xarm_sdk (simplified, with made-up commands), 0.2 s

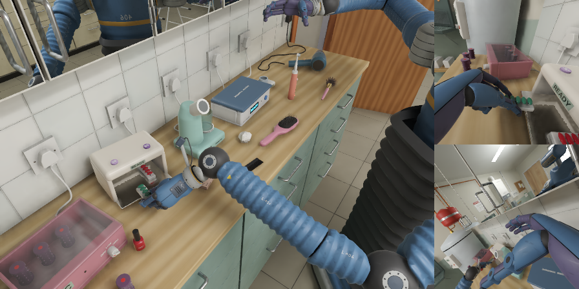R 496 -396 1264, 54 83 -15, 84 -52 14, 116, tips 15 -27 139, 23 111 142, 6 111 142, -11 111 137. L 998 13 909, 60 -46 -66, -60 -80 0, 16, tips 16 -18 145, 15 -63 142, 6 -37 69, -9 -35 59. Camera 871 636 1608, -10 -76 -64, -99 14 -1
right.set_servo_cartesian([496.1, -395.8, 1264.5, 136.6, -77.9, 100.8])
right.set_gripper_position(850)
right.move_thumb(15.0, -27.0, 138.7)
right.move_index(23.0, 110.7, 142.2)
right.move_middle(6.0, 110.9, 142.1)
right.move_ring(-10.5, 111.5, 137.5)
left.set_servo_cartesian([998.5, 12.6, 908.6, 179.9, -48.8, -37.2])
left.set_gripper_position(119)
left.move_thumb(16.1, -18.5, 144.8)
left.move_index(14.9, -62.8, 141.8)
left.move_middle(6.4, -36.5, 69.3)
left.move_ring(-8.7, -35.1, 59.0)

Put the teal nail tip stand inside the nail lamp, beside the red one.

right.set_servo_cartesian([496.4, -395.9, 1264.2, 136.6, -78.0, 100.8])
left.set_servo_cartesian([1010.3, -6.3, 902.7, 179.9, -48.7, -36.2])
left.set_gripper_position(5)
left.move_thumb(15.3, -24.4, 145.5)
left.move_index(16.3, -56.6, 140.3)
left.move_middle(6.7, -36.5, 67.8)
left.move_ring(-8.7, -35.1, 59.8)
